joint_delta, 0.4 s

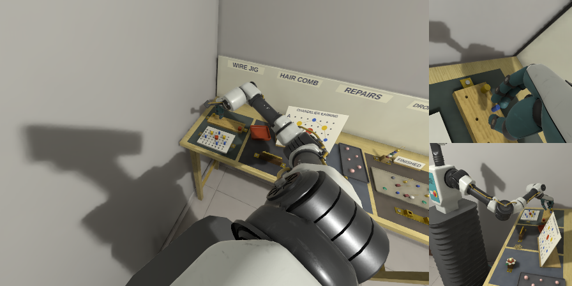R joints 17 56 86 -144 62 -153, 525 -493 907, 12 -6 -99, 88 -46 13, 15, tips 15 32 124, 24 62 125, 7 62 125, -9 39 64, -21 39 59. Torso joints 340. Base. Head -40 49. Camera 70 -56 1436, 47 -42 -77, -64 -76 2

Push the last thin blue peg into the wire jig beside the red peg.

R524473430487463452499t500500500i500500500m500500500r499500501l500500500 B500500500
